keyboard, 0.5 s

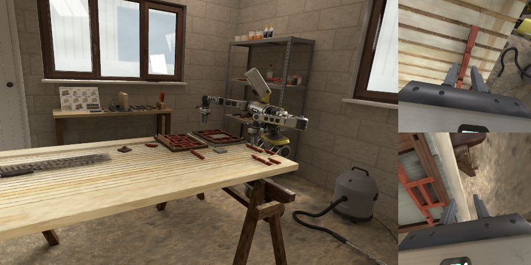R 73 469 2189, -1 100 0, -51 0 86, 40. L 434 521 1732, 0 100 0, 85 0 52, 30. Base. Camera 1312, 1 25 97, 100 -6 0

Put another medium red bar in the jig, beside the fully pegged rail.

L> d1 f24 s2
